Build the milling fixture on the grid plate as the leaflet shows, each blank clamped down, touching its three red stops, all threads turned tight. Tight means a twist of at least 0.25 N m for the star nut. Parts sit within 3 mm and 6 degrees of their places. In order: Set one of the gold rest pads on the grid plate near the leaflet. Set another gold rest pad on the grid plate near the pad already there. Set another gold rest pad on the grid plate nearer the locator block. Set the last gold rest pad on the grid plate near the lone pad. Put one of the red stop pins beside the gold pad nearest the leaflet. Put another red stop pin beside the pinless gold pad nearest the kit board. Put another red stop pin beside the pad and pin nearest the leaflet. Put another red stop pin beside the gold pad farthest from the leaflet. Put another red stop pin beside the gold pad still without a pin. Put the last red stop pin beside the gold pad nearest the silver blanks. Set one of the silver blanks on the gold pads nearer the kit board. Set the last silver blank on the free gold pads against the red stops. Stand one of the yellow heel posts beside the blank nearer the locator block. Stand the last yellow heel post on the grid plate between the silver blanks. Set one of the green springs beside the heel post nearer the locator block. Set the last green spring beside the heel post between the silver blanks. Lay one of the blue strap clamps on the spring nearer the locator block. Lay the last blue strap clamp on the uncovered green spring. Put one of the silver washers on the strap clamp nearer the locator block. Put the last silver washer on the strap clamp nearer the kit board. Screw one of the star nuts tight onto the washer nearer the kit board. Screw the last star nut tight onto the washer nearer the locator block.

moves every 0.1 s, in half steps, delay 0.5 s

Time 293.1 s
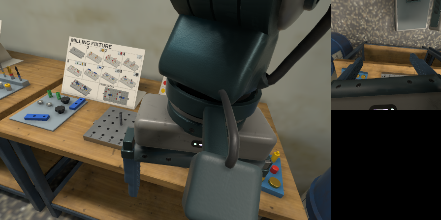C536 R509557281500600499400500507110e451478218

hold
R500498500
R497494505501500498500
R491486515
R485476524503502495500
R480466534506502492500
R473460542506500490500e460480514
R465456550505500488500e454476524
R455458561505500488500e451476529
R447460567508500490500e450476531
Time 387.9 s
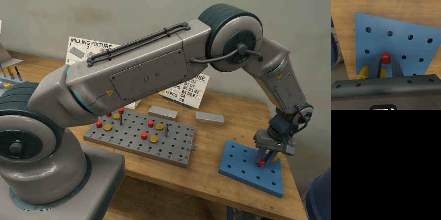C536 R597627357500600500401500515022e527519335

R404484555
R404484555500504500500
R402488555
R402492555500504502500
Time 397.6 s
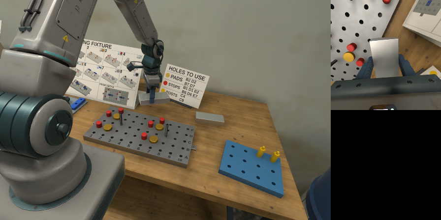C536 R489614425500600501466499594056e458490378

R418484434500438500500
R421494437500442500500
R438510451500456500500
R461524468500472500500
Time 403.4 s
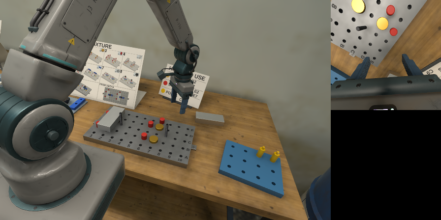C536 R523611408499600500462500593074e475488367

R576548539501530498500
R557554529501522498500
R530548519502512500500
R512536507
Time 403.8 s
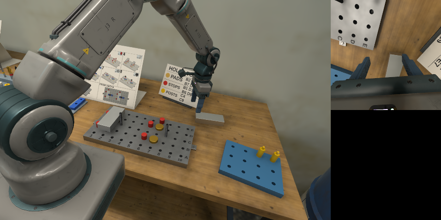C536 R544615418499600499490500600074e486502376

R502518500
R498506499500500498500
hold
hold
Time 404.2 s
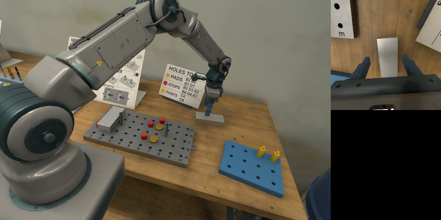C536 R559625425500600500511500599074e495520383

R503518503
R503536505
R501544504
R500534502
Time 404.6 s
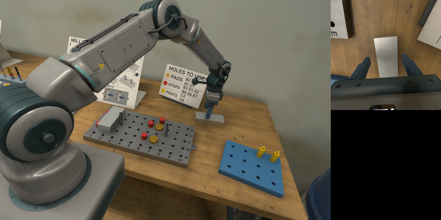C536 R559628426500600500511500599074e497524383

R498518500
hold
hold
R500500500
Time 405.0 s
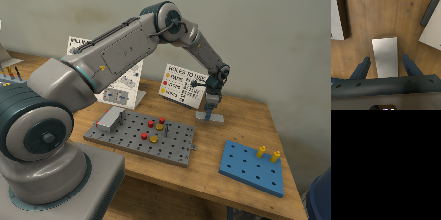C536 R560633426500600500511500599074e498527384

R500500500500500500466
hold
hold
hold
hold
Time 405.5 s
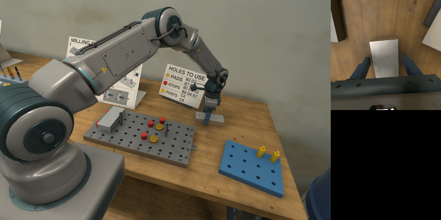C536 R559636426500600500511500599074e499530385

hold
R492476494500496500500
R482450486500488500500
R462428470502472500500
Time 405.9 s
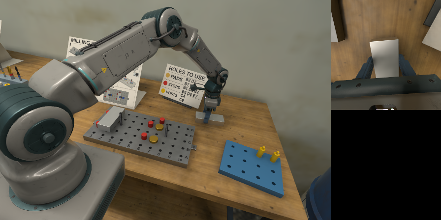C536 R559637426500600500511500599056e499530385

R439420455500458498500
R424426445500448498500
R419432440500444500500
R416442436498442500500
R416446436498442499500
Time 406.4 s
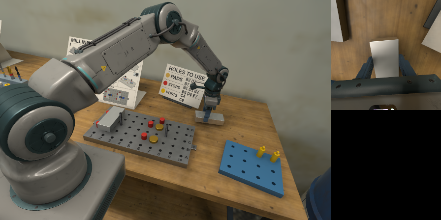C536 R558633425500600500508500600056e497525384

R414452435500440498500
R411456433500438500500
R413462431500438500500
R411466432500438500500
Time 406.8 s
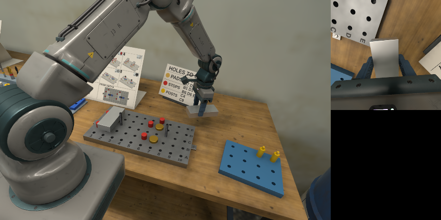C536 R543619415500600501473499596056e489503375

R409476432500436500500
R411486433498438499500
R429506446498452499500
R452524465500466500500
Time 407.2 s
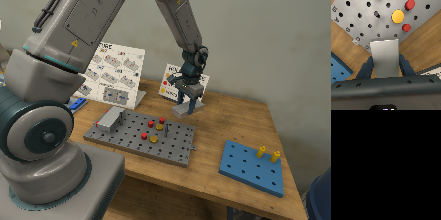C536 R526609401500600500435500576056e480486362

R477532483
R493528496500494500500
R500514500
R500504500
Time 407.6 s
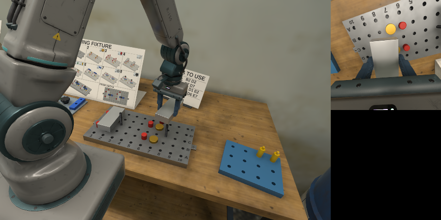C536 R507604387500600500408500540056e471475349

hold
hold
R498510500
R496526499
